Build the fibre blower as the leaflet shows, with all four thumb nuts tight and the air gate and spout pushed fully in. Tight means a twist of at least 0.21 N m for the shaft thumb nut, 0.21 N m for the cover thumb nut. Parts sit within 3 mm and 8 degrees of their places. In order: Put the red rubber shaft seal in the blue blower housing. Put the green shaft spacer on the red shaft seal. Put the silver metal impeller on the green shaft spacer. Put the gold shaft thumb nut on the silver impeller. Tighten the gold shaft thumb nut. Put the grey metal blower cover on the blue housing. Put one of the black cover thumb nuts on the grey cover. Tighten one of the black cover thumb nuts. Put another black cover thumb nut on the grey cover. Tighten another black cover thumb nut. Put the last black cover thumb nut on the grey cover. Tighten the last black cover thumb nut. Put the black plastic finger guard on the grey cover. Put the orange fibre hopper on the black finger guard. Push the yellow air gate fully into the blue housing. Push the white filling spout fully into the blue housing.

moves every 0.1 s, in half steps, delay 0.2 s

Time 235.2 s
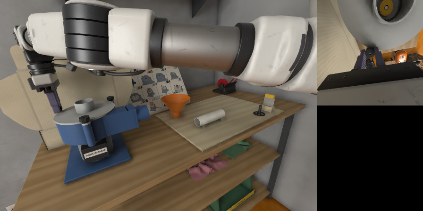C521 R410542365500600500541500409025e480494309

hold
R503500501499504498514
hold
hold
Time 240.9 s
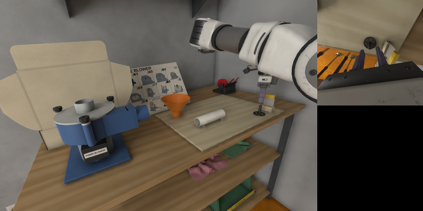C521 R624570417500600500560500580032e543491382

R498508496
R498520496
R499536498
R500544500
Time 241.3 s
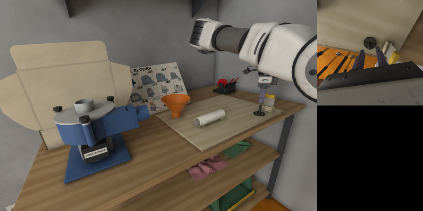C521 R624571416500600500559500580032e543492382

R500540500e502516504
R500528500e501508502
R500514500
hold
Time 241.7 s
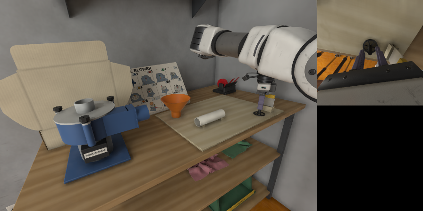C521 R624579416500600500559500580032e543496383

hold
R500498500500500500468
hold
R500500500
hold
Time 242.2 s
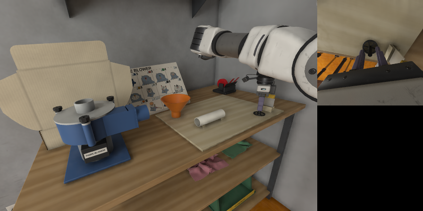C521 R624581416500600500559500580032e544497383

hold
hold
hold
hold
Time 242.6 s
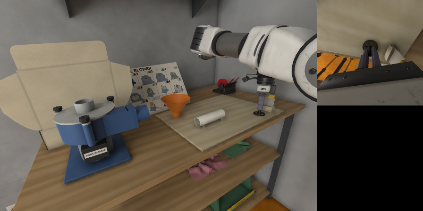C521 R624580416500600500559500580011e544497383

R500488500
R495474498
R468466490
R436464482e438468472
R414464478499502498500e421464460
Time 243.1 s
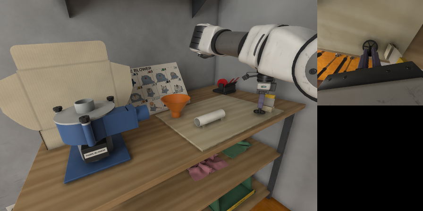C521 R623577416500600500560500580011e543495383

R406466475e414468452
R402468472e415472445
R402470472e419474441
R401470471e423474434
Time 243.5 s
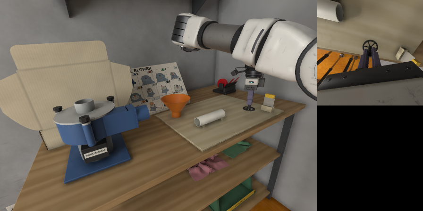C521 R604569411501600500560500580011e527488375

R403468470e427476430
R402470472e431478425
R403470474498502501500e435486423
R402470472e432516423
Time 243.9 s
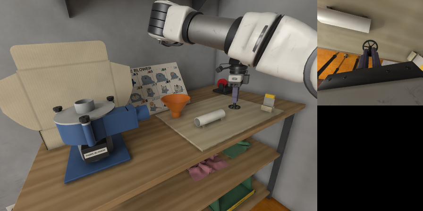C521 R583562404501600500560499580011e509483360

R402470472e434520417
R402470472500500500500
R402470472
R404470471
